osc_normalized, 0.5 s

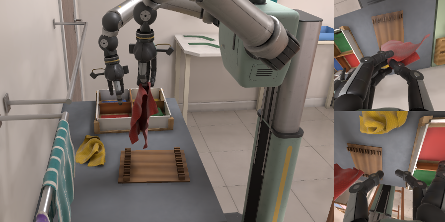R 532 -119 201, -15 20 -97, 6 -98 -21, 26, tips 0 -22 145, 23 103 129, 0 21 147, -23 103 129. L 443 66 347, -1 0 -100, 32 95 0, 0, tips 0 9 144, 23 1 145, 0 -9 147, -23 2 145. Base. Camera 551 1209 800, -14 -89 -44, -99 15 3

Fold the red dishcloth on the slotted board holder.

[0.001, -0.009, -0.001, 0.001, 0.000, 0.000, 0.59, 0.000, 0.000, 0.000, 0.000, 0.000, 0.000, 0.000, 0.000, 0.000, 0.000, 0.000, 0.000, 0.001, -0.010, 0.000, 0.004, 0.000, 0.000, 1.00, 0.000, 0.000, 0.000, 0.000, 0.000, 0.000, 0.000, 0.000, 0.000, 0.000, 0.000, 0.000, 0.001, -0.010, -0.001]
